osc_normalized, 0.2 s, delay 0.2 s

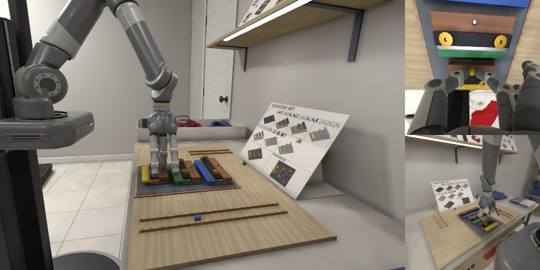R 436 -55 72, 1 -5 -100, 9 -99 5, 11, tips 0 -19 176, 30 111 168, 0 15 178, -30 110 168. Base. Camera 449 -776 341, 16 96 -23, 99 -16 4

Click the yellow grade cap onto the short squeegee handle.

[0.000, 0.000, 0.000, 0.000, 0.000, 0.000, 0.84, 0.000, -0.028, 0.006, 0.000, 0.000, 0.000, 0.000, 0.032, 0.007, 0.000, 0.000, 0.000, 0.000, 0.000, 0.000]
